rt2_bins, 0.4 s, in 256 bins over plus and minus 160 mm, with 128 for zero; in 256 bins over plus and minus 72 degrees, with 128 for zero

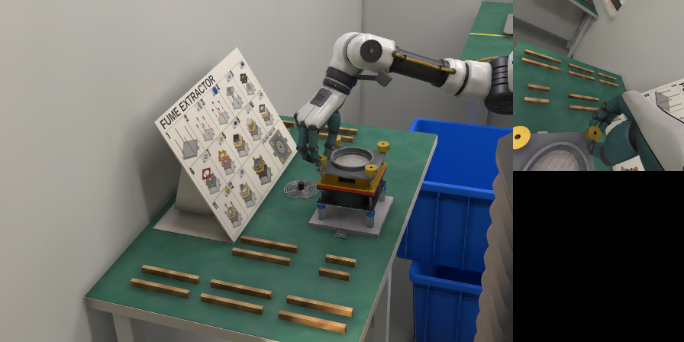R 448 -310 163, 1 5 -100, 70 71 5, 17, tips 14 29 124, 24 61 126, 6 61 125, -10 43 56, -22 42 51. Base. Camera 374 991 893, 14 -85 -50, -99 -12 -6

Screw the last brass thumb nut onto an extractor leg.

0 128 128 125 128 128 128 251 128 128 128 128 128 128 128 128 128 128 128 128 128 128 128 128 128 128
